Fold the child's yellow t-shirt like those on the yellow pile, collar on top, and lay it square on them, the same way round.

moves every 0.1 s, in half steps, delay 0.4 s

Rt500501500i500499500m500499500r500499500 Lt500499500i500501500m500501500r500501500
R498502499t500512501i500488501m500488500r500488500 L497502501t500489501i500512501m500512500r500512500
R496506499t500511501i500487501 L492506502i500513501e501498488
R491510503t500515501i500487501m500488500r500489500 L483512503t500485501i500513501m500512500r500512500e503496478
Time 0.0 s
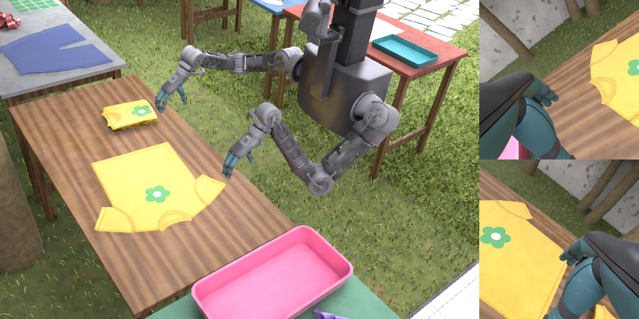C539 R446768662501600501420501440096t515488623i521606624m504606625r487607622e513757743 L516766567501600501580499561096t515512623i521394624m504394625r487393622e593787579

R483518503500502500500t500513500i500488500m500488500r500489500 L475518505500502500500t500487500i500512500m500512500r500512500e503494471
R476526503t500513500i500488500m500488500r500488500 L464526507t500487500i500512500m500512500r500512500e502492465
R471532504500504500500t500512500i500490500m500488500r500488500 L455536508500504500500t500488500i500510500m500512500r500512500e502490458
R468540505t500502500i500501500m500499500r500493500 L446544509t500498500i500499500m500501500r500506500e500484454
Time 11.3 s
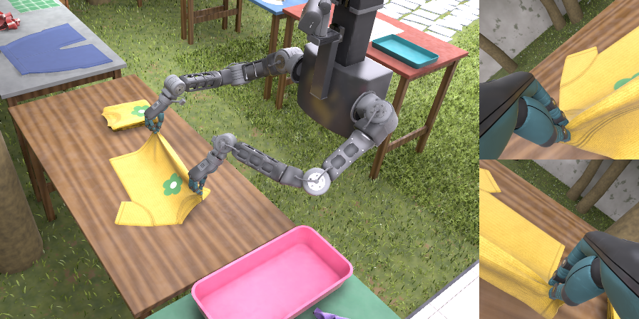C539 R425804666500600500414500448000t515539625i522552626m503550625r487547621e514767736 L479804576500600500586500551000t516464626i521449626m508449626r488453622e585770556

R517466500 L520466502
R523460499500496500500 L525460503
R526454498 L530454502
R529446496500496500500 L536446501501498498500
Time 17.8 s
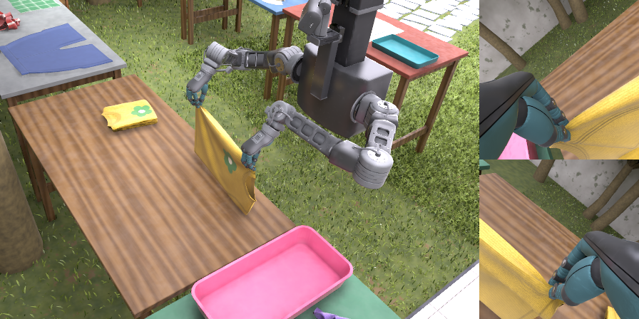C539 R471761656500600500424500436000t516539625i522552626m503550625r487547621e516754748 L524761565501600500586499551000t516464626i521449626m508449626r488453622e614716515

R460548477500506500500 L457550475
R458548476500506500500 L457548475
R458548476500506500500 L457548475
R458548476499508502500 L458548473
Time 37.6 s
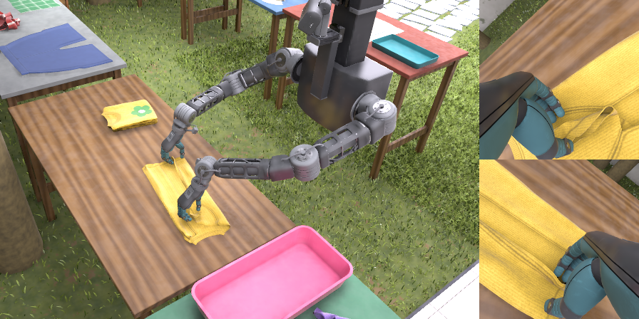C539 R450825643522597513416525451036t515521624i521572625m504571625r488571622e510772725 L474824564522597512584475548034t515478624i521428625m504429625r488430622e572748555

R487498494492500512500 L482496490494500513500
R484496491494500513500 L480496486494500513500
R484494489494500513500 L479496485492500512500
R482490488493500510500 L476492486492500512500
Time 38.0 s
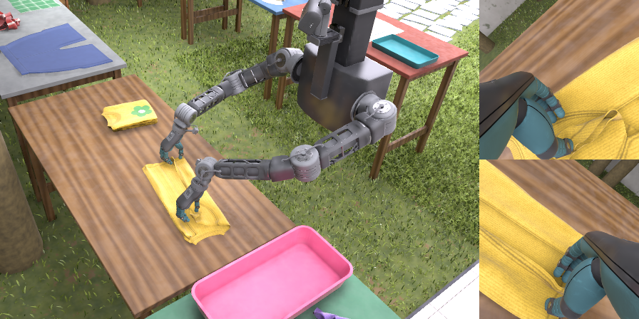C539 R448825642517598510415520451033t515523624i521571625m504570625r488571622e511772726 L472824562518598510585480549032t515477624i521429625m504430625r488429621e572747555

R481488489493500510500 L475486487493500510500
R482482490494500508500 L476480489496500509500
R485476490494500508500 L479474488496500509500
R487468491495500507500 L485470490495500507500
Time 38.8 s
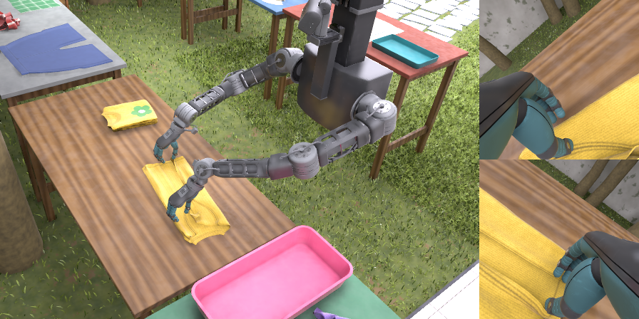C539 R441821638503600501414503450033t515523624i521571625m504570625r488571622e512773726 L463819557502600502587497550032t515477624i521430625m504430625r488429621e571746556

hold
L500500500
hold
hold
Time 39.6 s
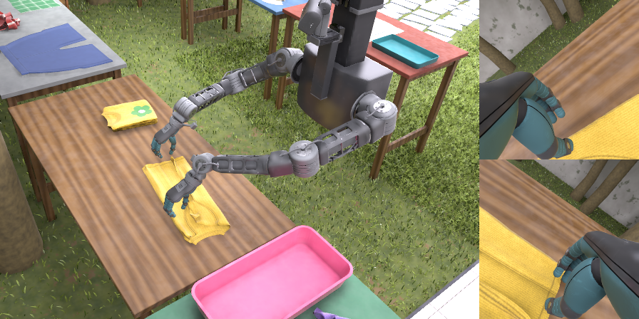C539 R439813637500600501414500450033t515523624i521571625m504570625r488571622e510771726 L461812556500600500587500550032t515477624i521430625m504430625r488429621e571743555

R502500465500494500500 B500500486
R503500461500492500500 B500500483
R505500455500492500500 B500500481
R505500450500492500500 B500500479
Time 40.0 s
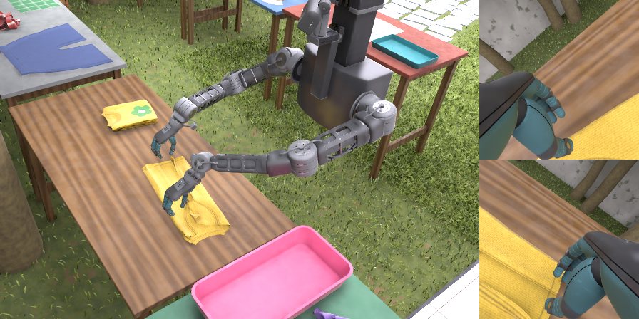C539 R439813637500600500413500450033t515523624i521571625m504570625r488571622e511772725 L459812558500600500588500548032t515477624i521430625m504430625r488429621e569743555

R506500446500492500500 B500500477
R504498445499490502500 B500500476
R506500446500490500500 B500500476
R506500446500490500500 B500500477
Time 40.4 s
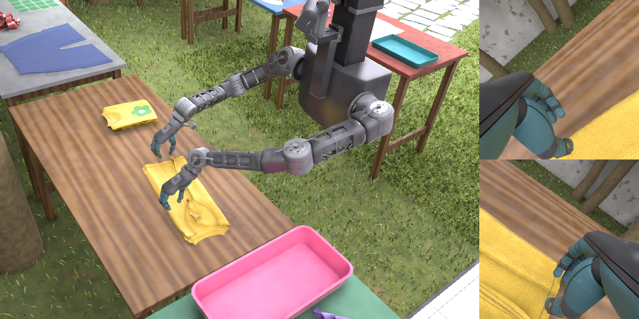C539 R439814637500600501414501450033t515523624i521571625m504570625r488571622e512774723 L455812566500600500590500544032t515477624i521430625m504430625r488429621e565743557

R505500447500492500500 B500500477
R504500449500492500500 B500500478
R505502455500492500500 B500500480
R504500459500494500500 B500500483
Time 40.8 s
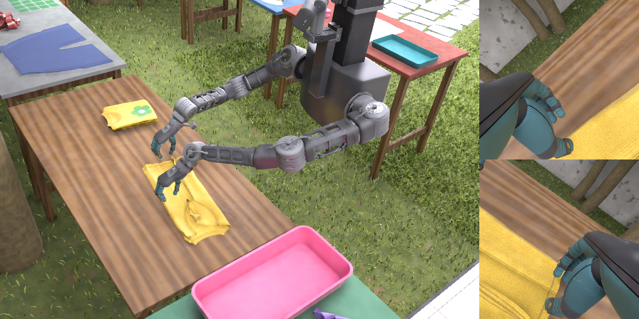C539 R439813637500600501413501450033t515523624i521571625m504570625r488571622e515776721 L450812577500600500593500538032t515477624i521430625m504430625r488429621e559743560

R503500463500494500500 B500500485
R502498470 B500500487
R502500480500496500500 B500500491
R501502488 B500500494
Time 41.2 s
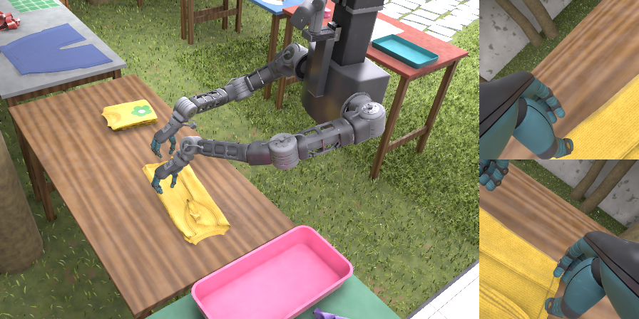C539 R439814638500600501413500450033t515523624i521571625m504570625r488571622e517776720 L446812586500600500595500532032t515477624i521430625m504430625r488429621e554743564

hold
hold
hold
hold
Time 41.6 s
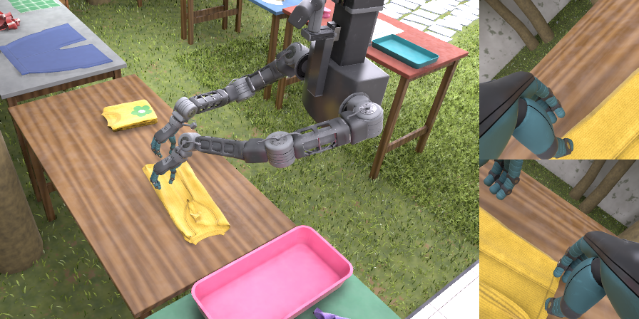C539 R439814638500600501413501450033t515523624i521571625m504570625r488571622e519777718 L444812592500600500596500529032t515477624i521430625m504430625r488429621e551743566

R500498500e497506501 L500498500e501504496
Re494514501 Le500510493
Re493522500 Le500514490
Re493524500 Le499516487
Re490528500 Le499520487
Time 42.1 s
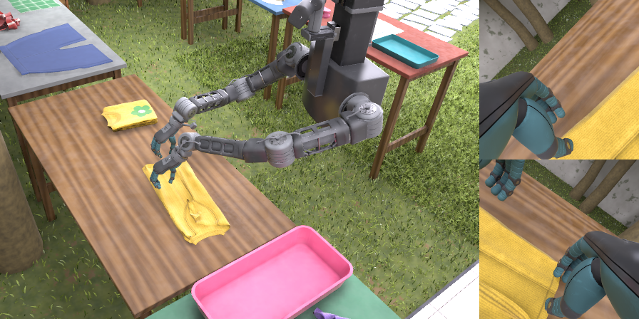C539 R439814638500600501413501450033t515523624i521571625m504570625r488571622e519777718 L444812592500600500596500529032t515477624i521430625m504430625r488429621e550743566

Re490528500 Le499522487
Re490528500 Le500520490
R500500500e491524499 L500500500e498516492
Re494520498 Le499514494
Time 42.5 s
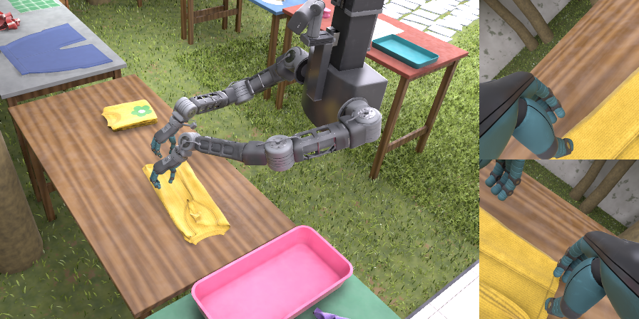C539 R439814638500600501413501450033t515523624i521571625m504570625r488571622e518781718 L444812592500600500596500529032t515477624i521430625m504430625r488429621e550746564

hold
hold
hold
hold
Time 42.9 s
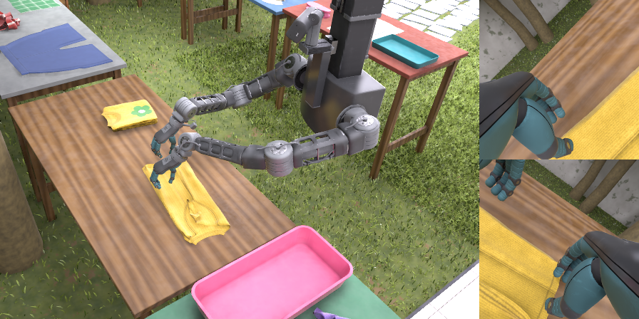C539 R439814638500600501413501450033t515523624i521571625m504570625r488571622e516786718 L444812592500600500596500529032t515477624i521430625m504430625r488429621e550750562

Rt500498500i500502500m500502500r500502500 L508502498499500502500t500502500i500498500m500498500r500498500
R500502500500498500500 L516502494498500506500
R498502499500496500500 L532502485496500509500
R497500498500494500500 L545504480495500514500
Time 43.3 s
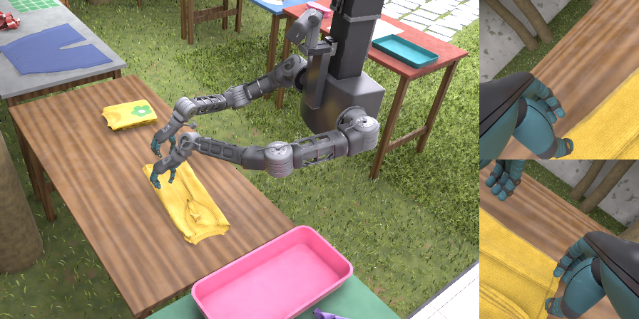C539 R439813638500600501413501450033t515523624i521571625m504570625r488571622e515787718 L444812592500600500596500529032t515477624i521430625m504430625r488429621e550751562

R493500495502492501500 L557506476494500520500
R492500497502490501500 L561508474493500524500
R492500497502488501500 L563508475492500526500
R491500496499486502500 L559508478492500526500
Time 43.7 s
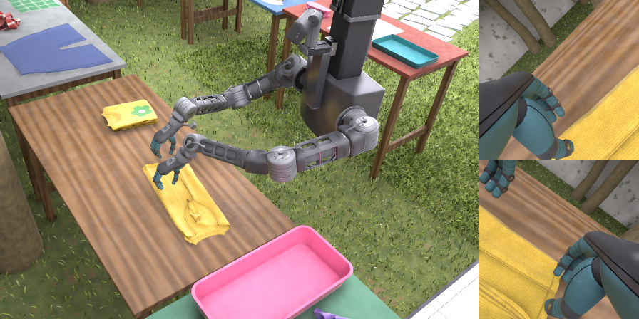C539 R439814638500600501414501449036t515521624i521572625m504572625r488573622e515787718 L448812590495600498596505529036t515479624i521428625m504428625r488427621e552751556

R489500495499484502500 L554512481492500526500
R486500495502482501500 L546514483492500526500
R487500494502480501500 L542514485492500526500e535520471
R487500494501478503500 L536514486493498524500
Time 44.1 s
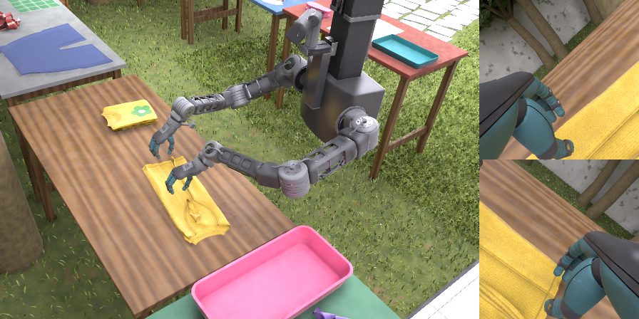C539 R437814637500600501418500442036t515521624i521572625m504572625r488573622e514786718 L459813585477597493593524528036t515479624i521428625m504428625r488427621e562753540

R487500494501478503500 L530520489494500520500
R487500494502478501500 L526526491495500514500
R487500494502478501500 L517532492
R488500492501476503500 L512532494
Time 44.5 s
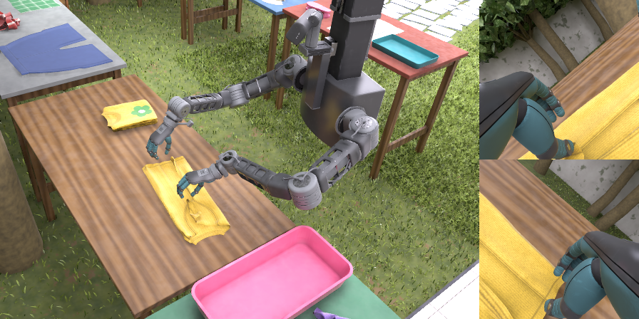C539 R435814636498600502427500432036t515521624i521572625m504572625r488573622e513785717 L468815581460591487587542526036t515479624i521428625m504428625r488427621e571758531

R488502492501476503500 L505528496
R488502492502478501500 L502518497
R487500494502478501500 L498508496
R489500495501478503500 L497502491
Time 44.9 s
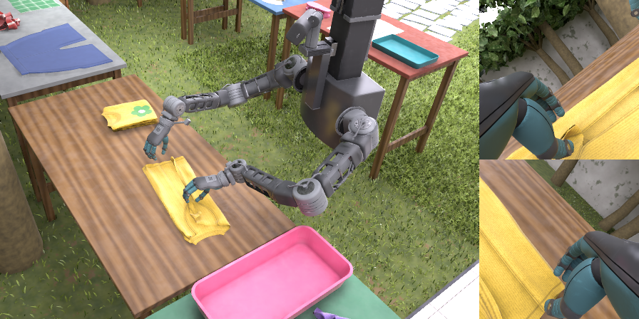C539 R432814634497600502439500421036t515521624i521572625m504572625r488573622e511783715 L472821579452587485583550525036t515479624i521428625m504428625r488427621e576762528

R492500494501478503500 L494502481e501492496
R492500494501478503500 L489502473e503490492
R490500493502478501500 L489500466e507492490
R490500493502478501500 L489500463e511492488
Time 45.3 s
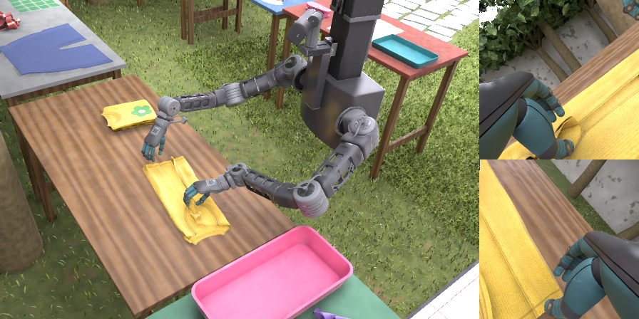C539 R430814633495600502453500412036t515521624i521572625m504572625r488573622e509781712 L473824578452587485583550525036t515479624i521428625m504428625r488427621e577765529

R492502494502478501500 L490500462t499500500e510492490
R492502494501478503500 L493500461e511492488
R493502495501478503500 L496500461e513494487
R493500495501478503500 L497500462e513494487
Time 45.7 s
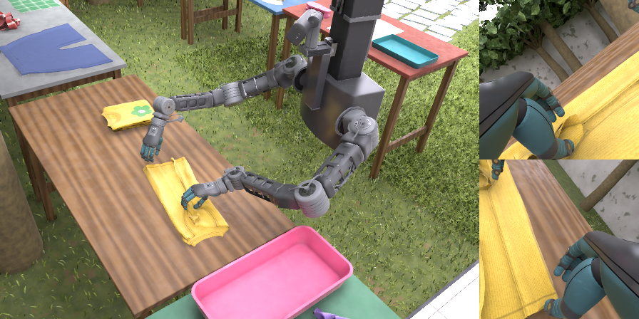C539 R428814632493600502467500406036t515521624i521572625m504572625r488573622e507779709 L471824573453587485583550526036t515479624i521428625m504428625r488427621e577763527

R495502494501480503500 L496500461e512494489
R495506494501482503500 L496502461e512494489
R493510495501482503500 L493500461e511494491
R495512494501482503500 L494500462e508492491
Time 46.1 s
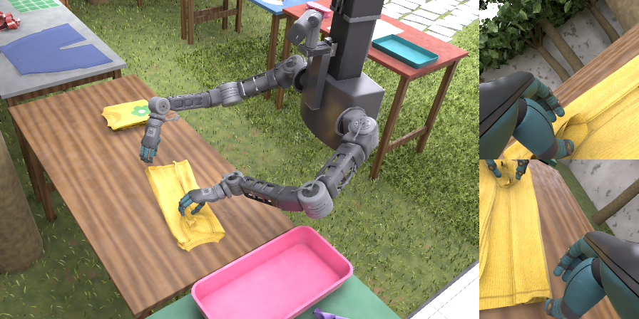C539 R426814631492600501483500401036t515521624i521572625m504572625r488573622e505776705 L469824565453587485583550526036t515479624i521428625m504428625r488427621e580762525

R496514495501482503500 L491498460
R498518496501484503500 L490498459t499500500
R498516496501486503500 L489498463
R497514498501486503500 L488496468
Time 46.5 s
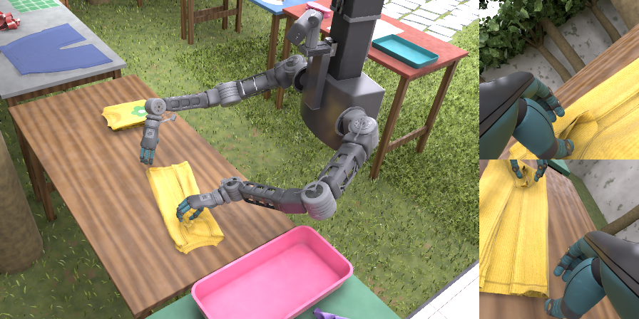C539 R425816629490599500497499400036t515521624i521572625m504572625r488573622e503774701 L468824557453587485583550525035t515479624i521428625m504428625r488427621e582760523

R497512498501488503500 L487488477
R497510498501490503500 L487478484
R499508497 L490470490
R498506499500494500500 L493466493
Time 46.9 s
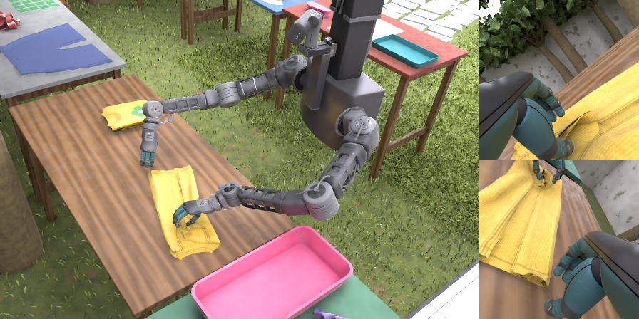C539 R424819629488599499508500400036t515521624i521572625m504572625r488573622e502772697 L466824549453587485583550525036t515479624i521428625m504428625r488427621e583759521

R500506500500496500500 L496470495
L498480499t501500500
hold
L500498500
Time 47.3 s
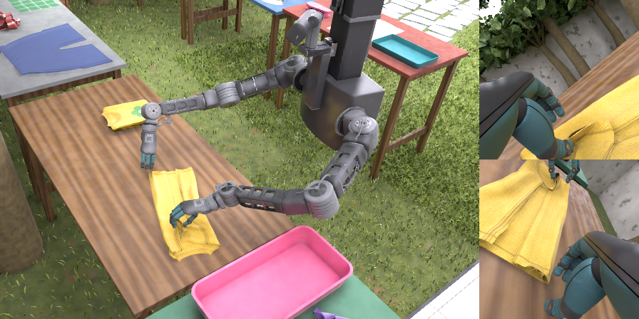C539 R424821628486599498514500401036t515521624i521572625m504572625r488573622e502770694 L464819546453587485583550525036t514479624i521428625m504428625r488427621e583757521

hold
hold
hold
hold
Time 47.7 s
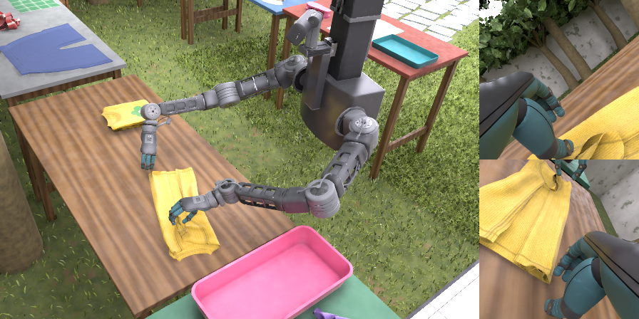C539 R424821628486599498515500401036t515521624i521572625m504572625r488573622e502770693 L463815545453587485583550525036t515479624i521428625m504428625r488427621e584755520

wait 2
R499500502 L498500503e493496503
R498500511 L494500508e489494505 B500500503
R497500522500502500500 L489500516500504500500 B500500507
R497500532500504500500 L483500525500506500500 B500500512
R497500539500506500500 L478500531500506500500 B500500516
R495500545500508500500 L474500538500506500500 B500500519
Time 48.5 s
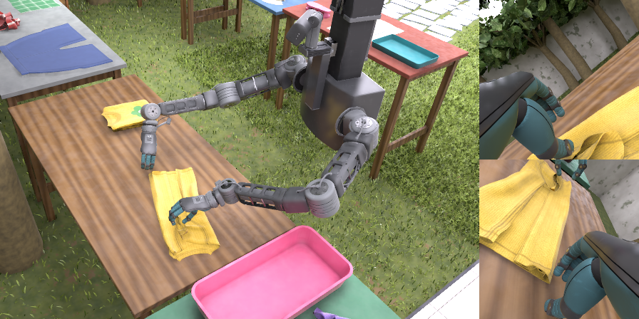C539 R424821628486599498515500401036t515521624i521572625m504572625r488573622e502770693 L463815546453587485583550525036t515479624i521428625m504428625r488427621e584755520

R494500554500508500500 L470500540500508500500 B500500521
R495500557500508500500 L469500544500510500500e471502521 B500500521
R496500555500508500500 L471500543500508500500e471498521 B500500521
R495500550500508500500 L473500540500508500500e472498520 B500500520
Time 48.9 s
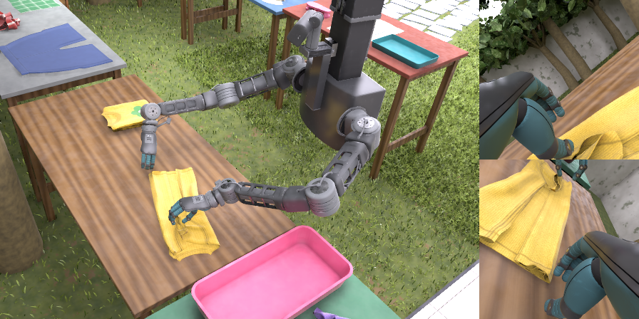C539 R424821628486599498516500401036t515521624i521572625m504572625r488573622e501772695 L463816546453587485583550525036t515479624i521428625m504428625r488427621e584755521

R494500544500508500500 L475500536500508500500e476500517 B500500519
R496500538500506500500 L480500530500506500500e480500515 B500500515
R498500528500504500500 L485498521500504500500 B500500511
R498500518 L491500513 B500500507
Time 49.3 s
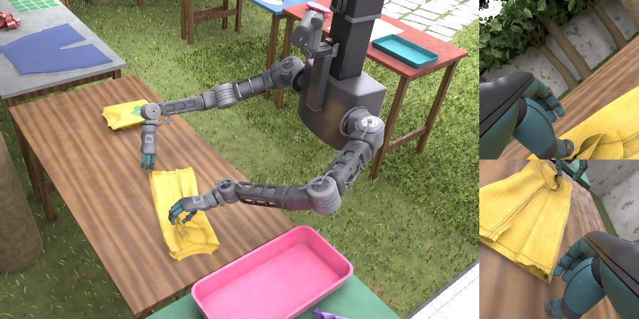C539 R424821628486599498516500401036t515521624i521572625m504572625r488573622e499775698 L463816546453587485583550525036t515479624i521428625m504428625r488427621e585755524

R500500507500502500500 L497500505
L498500499
hold
hold
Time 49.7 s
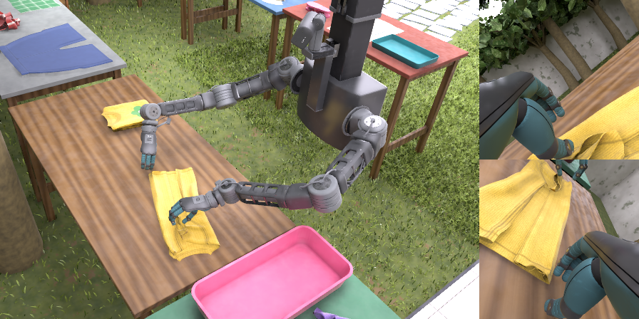C539 R424821628486599498516500401036t515521624i521572625m504572625r488573622e498776700 L463815545453587485583550525036t515479624i521428625m504428625r488427621e587755526

hold
hold
L501498503500502500500
R501500498 L500496507499504497500
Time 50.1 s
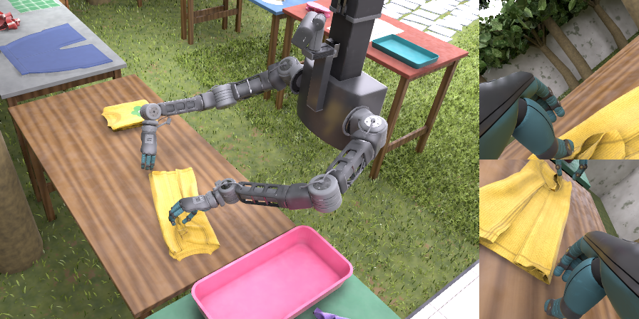C539 R424821628486599498516500401036t515521624i521572625m504572625r488573622e498776700 L463815545453587485583550526036t515479624i521428625m504428625r488427621e587755526

R502498497 L500492514499508497500
R503498495500502500500 L501490523499510494500
R505496493 L502488533498514492500
R505496493500502500500 L500484542498518492500
R506496492500502500500 L499482550497524491500
R508498488500504500500 L500484556498526489500e485454504
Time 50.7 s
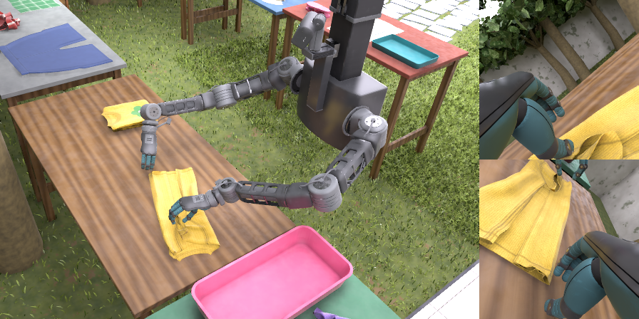C539 R424821628486599498516500401036t515521624i521572625m504572625r488573622e498776700 L463815547453587486584549523036t515479624i521428625m504428625r488427621e587754526

R510498490500504500500 L500484563497528486500
R510498490500504500500 L499484565497530486500
R507498490500504500500 L498488569497530486500
R508498488500504500500 L498490569497530486500
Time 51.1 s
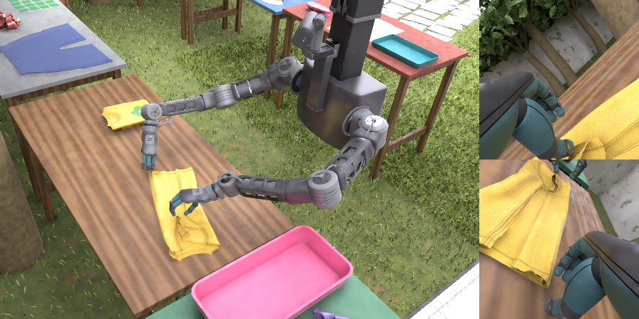C539 R425820626486599498514500401036t515521624i521572625m504572625r488573622e498777700 L464812555457590490589544512036t515479624i521428625m504428625r488427621e585749526

R508496488500504500500 L498494569497530486500
R508498488500504500500 L497494571497530486500
R508498488500504500500 L499498575495532487500e457440555
R508500488498504499500 L497500578492534487500e458450561
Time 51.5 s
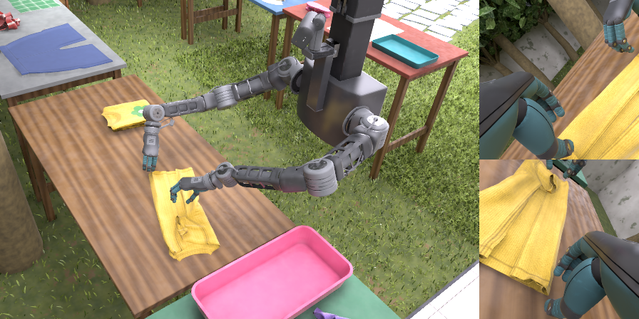C539 R426820624486599499511501401036t515521624i521572625m504572625r488573622e499778700 L464809569464593496593536492036t515479624i521428625m504428625r488427621e580739529

R508500491 L497506585491534489500e458474561
R508500491500504500500 L494508593490534490500e464512548
R508500491 L496514597488534489500e475556529
R507502490 L499516594488536489500e475570529
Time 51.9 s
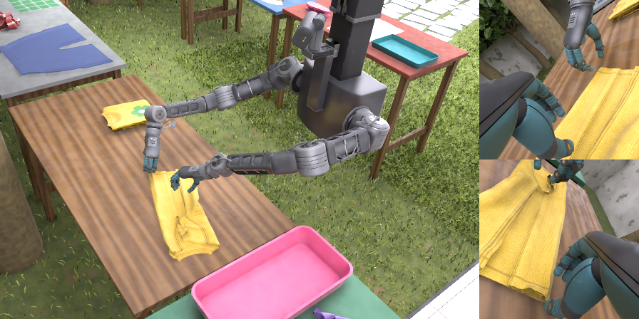C539 R428820621486599499508501400036t515521624i521572625m504572625r488573622e499779700 L464808584472596501592526470036t515479624i521428625m504428625r488427621e572727539

R507502490 L498518588488536489500e472560541
R507504490 L495520581490536490500e476560549
R507506490 L496524570490534490500e479564551
R508508491 L499526555490530493500e484562547
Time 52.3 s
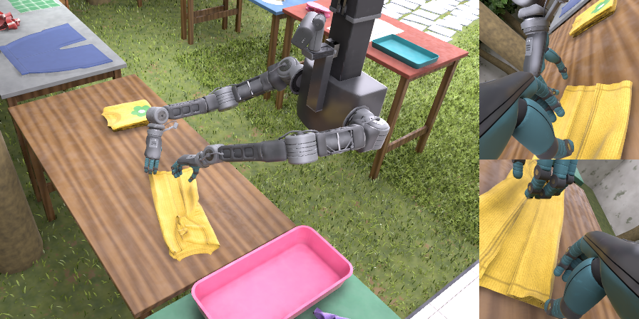C539 R430820619486599500506500400036t515521624i521572625m504572625r488573622e500780700 L463810602479598499583517447036t515479624i521428625m504428625r488427621e565729548

R508508491 L500528539492522494500e492552540
R506508492 L501528527495514497500e496546531
R503506495 L500526517497510498500e499536523
R502504497 L499524512497508501500e499528519
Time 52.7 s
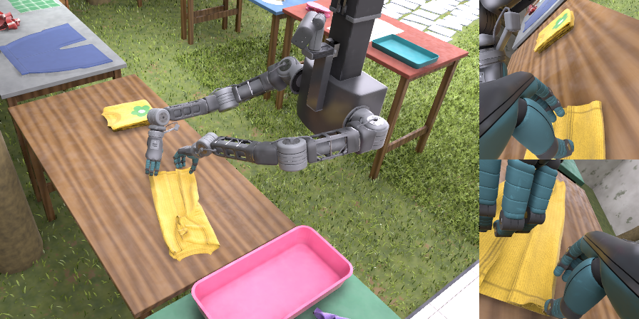C539 R431820618486599500506500400036t515521624i521572625m504572625r488573622e500780700 L463814619486599495569506428036t515479624i521428625m504428625r488427621e560742558

R502502497 L498518506e498518513
L499512504498502499500e503518509
Le502510504
R500500500 L500502500500500500500
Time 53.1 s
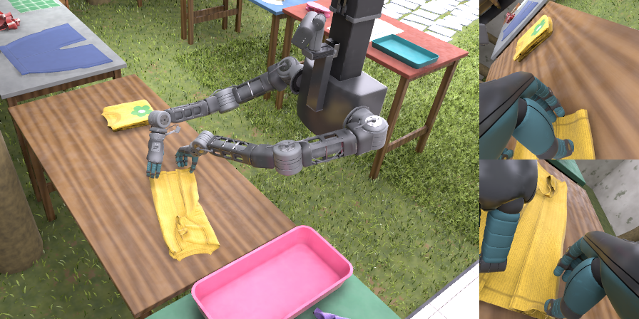C539 R432822616486599500506500400036t515521624i521572625m504572625r488573622e501781699 L464820625489599493559501420036t515479624i521428625m504428625r488427621e558751565

L500498500
hold
hold
R502504501 L501504498
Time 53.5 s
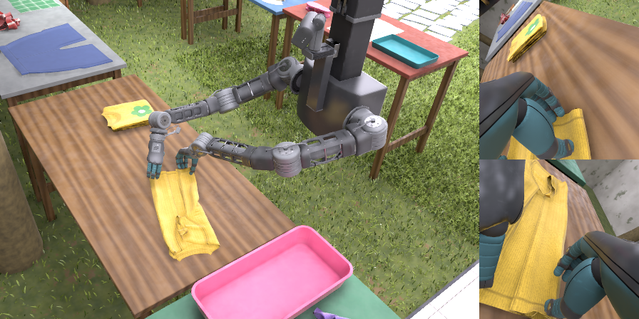C539 R433822616486599500506500400036t515521624i521572625m504572625r488573622e501781699 L464822626489599492558500418036t515479624i521428625m504428625r488427621e558755567

R503506499 L501506498e502512501
R505512496 L503510495e507520497
R508516496 L505514493
R506518499 L502518494
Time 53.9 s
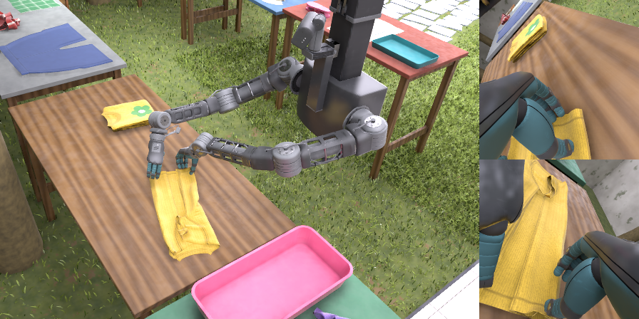C539 R433822616486599499506500400036t515521624i521572625m504572625r488573622e501781699 L464822626489599492558500418036t515479624i521428625m504428625r488427621e558755567

R503518499 L501516498
R500518500 L499516502
R500518500 L500516500
R500514500 L500514500
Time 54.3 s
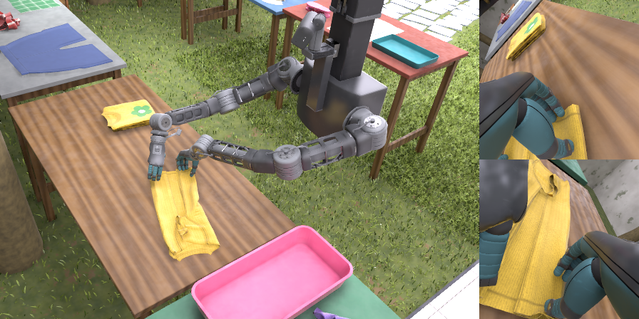C539 R434825615486599500506500400036t515521624i521572625m504572625r488573622e501782699 L464825625489599492558500418036t515479624i521428625m504428625r488427621e559758567

R500510500 L501512498
hold
hold
hold
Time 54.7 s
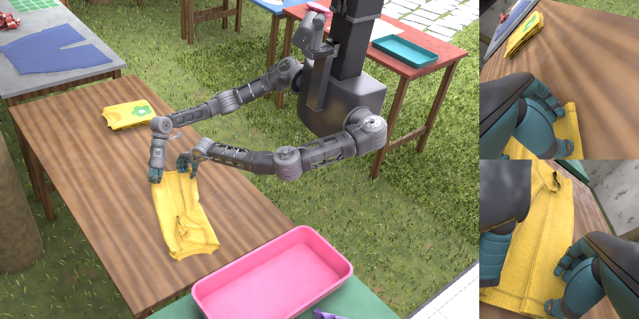C539 R434828615486599499506500400036t515521624i521572625m504572625r488573622e502783699 L464828625489599492558500418035t515479624i521428625m504428625r488427621e560760568

Rt500506500i500496500m500496500r500494500 L502510497t500495500i500503501m500505500r500505500
hold
Rm500496500r500494500 Lt500495500i500504500m500505500r500505500
Rt500505500i500496500m500496500r500494499 Lt500495500i500506500m500505500r500505500
Rt500505500i500496500m500496500r500494500 Lt500495500i500506500m500505500r500505500
Ri500496500m500495500r500494500 Lt500495500m500505500r500505500
